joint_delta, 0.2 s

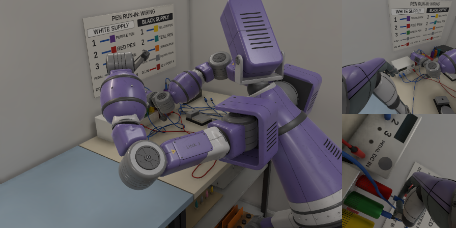R joints 137 13 -117 88 10 -78 30, 729 -58 952, 71 -70 -10, 70 71 6, 0, tips 18 37 105, 19 56 107, 6 45 63, -10 43 56. L joints 121 77 -45 114 108 -81 44, 451 232 1077, -8 -49 -87, -99 17 0, 96, tips 15 12 123, 21 -106 124, 4 -106 125, -13 -107 122. Torso joints 276. Base. Camera -271 939 1456, 58 -71 -40, -79 -61 -5

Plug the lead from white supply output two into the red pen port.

R498499499498499500501500t503518489i504481486m500500500r500500500 L500500500500500500500500 B500500500
